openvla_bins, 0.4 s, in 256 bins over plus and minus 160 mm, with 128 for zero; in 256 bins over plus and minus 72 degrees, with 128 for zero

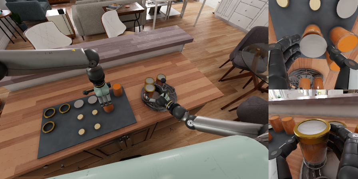R 108 10 761, -65 -52 55, 76 -52 39, 63, tips 0 -41 144, 23 40 147, 0 39 146, -23 39 146. L -183 58 701, -1 60 80, -36 -75 56, 63, tips 0 41 145, 23 -38 147, 0 -40 147, -23 -38 147. Base. Camera 738, 0 -59 -80

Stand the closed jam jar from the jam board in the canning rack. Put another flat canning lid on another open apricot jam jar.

127 128 128 128 128 128 97 128 128 128 128 128 128 128 128 128 128 128 128 127 129 129 128 128 128 98 128 128 128 128 128 128 128 128 128 128 128 128 128 128 128
